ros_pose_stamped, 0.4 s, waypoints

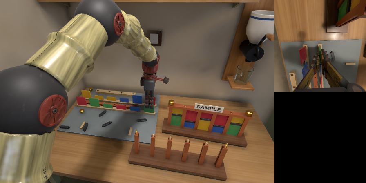R 701 207 898, 1 0 -100, -86 -51 0, 5. Base. Camera 119 -228 1490, 61 55 -57, 66 -75 -2
pose: {position: {x: 0.7012, y: 0.2070, z: 0.8979}, orientation: {x: -0.868, y: 0.496, z: -0.003, w: 0.001}}
gripper: {position: 0.0050}
base: {forward: 0.0000, left: 0.0000, turn_left: 0.000}

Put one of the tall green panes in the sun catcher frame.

pose: {position: {x: 0.7015, y: 0.2070, z: 0.9013}, orientation: {x: -0.868, y: 0.496, z: -0.003, w: 0.001}}
gripper: {position: 0.0005}
